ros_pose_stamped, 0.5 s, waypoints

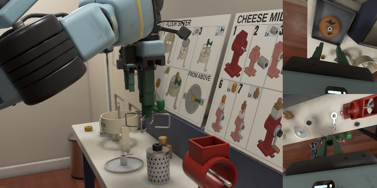R 454 -328 240, 0 1 -100, -2 -100 -1, 20. L 612 303 156, 0 1 -100, 0 -100 -1, 42. Base. Camera 207 -1016 388, 32 93 -19, 94 -33 -5
right_pose: {position: {x: 0.4542, y: -0.3280, z: 0.2401}, orientation: {x: -1.000, y: 0.009, z: 0.001, w: 0.005}}
right_gripper: {position: 0.0204}
left_pose: {position: {x: 0.6124, y: 0.3029, z: 0.1560}, orientation: {x: -1.000, y: 0.000, z: 0.002, w: 0.006}}
left_gripper: {position: 0.0419}
base: {forward: 0.0000, left: 0.0000, turn_left: 0.000}

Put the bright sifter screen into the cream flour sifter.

right_pose: {position: {x: 0.4541, y: -0.3279, z: 0.2404}, orientation: {x: -1.000, y: 0.009, z: 0.001, w: 0.005}}
right_gripper: {position: 0.0000}
left_pose: {position: {x: 0.5371, y: 0.2461, z: 0.1687}, orientation: {x: -1.000, y: 0.001, z: 0.003, w: 0.005}}
base: {forward: -0.0002, left: 0.0000, turn_left: 0.000}
